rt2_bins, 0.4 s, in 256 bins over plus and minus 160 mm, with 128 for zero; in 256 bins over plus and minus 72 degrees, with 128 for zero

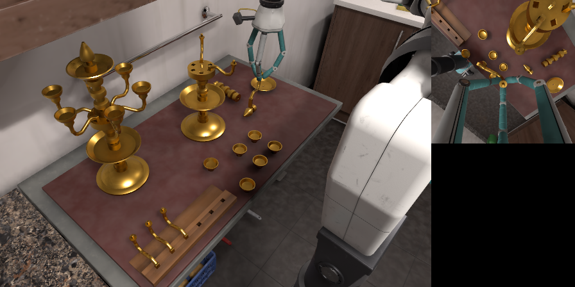R 446 -298 275, 1 3 -100, 40 -92 -2, 9, tips 0 -11 198, 10 6 198, -8 5 197. Base. Camera -21 363 791, 50 -51 -70, -71 -70 1

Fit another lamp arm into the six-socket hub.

0 196 104 158 129 130 83 234 128 128 128 128 127 128 128 128 128 128 128 128
